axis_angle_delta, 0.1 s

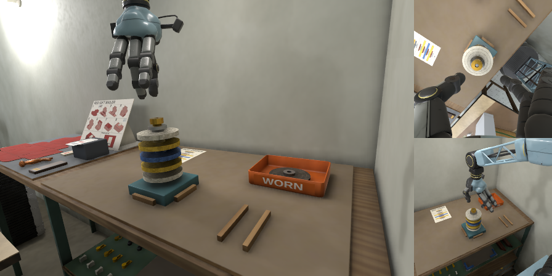R 611 106 290, 0 0 -100, -85 -52 0, 77, tips 0 -51 176, 30 122 160, 0 49 179, -30 123 158. Base. Camera 230 -311 278, 81 54 -22, 54 -84 -7

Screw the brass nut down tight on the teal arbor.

position: -4.3 -0.8 2.3; rotation: -0.18 0.95 0.27 0.2; gripper: 9.6; thumb: 0.0 -0.9 0.0; index: 0.0 0.2 -0.2; middle: 0.0 0.9 0.0; ring: 0.0 0.1 -0.1
base: 0.0 0.0 0.0
